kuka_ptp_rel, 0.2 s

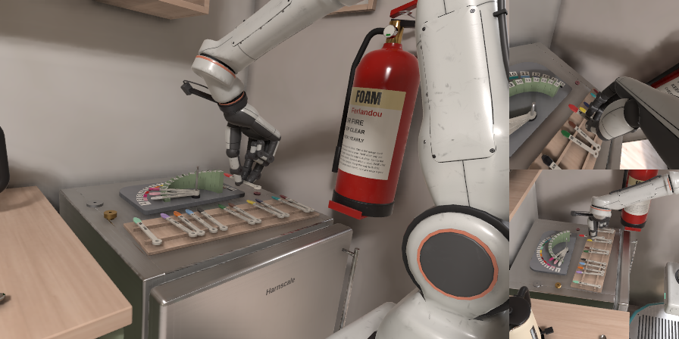R joints -7 11 106 -64 80 82, 587 -73 101, 0 -1 -100, 16 -99 1, 5, tips 21 53 177, 33 80 178, 9 79 178, -14 59 80, -31 59 73. Torso joints 432. Base. Camera -49 430 321, 74 -63 -24, -62 -78 11

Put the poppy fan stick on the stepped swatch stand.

PTP_REL {A1 -1.21, A2 1.08, A3 -5.72, A4 1.64, A5 -2.56, A6 -9.31}
GRIP(0.0)
